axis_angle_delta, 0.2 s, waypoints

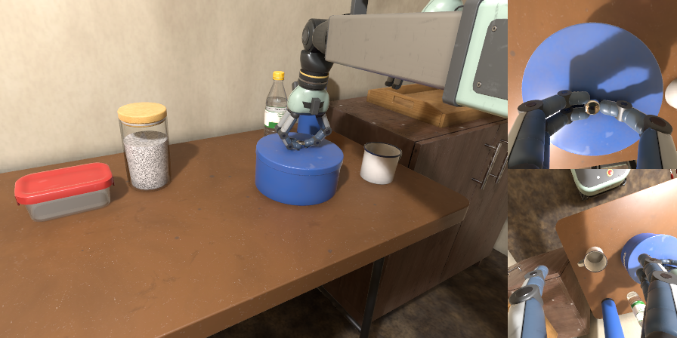R 597 -224 265, 0 0 -100, 25 97 0, 126, tips 0 -75 146, 12 74 147, -12 74 147. L 732 -28 97, 12 0 -99, -29 -96 -3, 11, tips 0 17 130, 12 -11 130, -12 -10 131. Camera 163 433 412, 76 -46 -46, -50 -87 4

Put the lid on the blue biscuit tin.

right position: 0.0 0.0 0.0
left position: 0.0 0.1 -0.7; gripper: 0.0; thumb: 0.0 -0.7 -0.3; index: 0.0 0.5 -0.2; middle: 0.0 0.6 -0.3
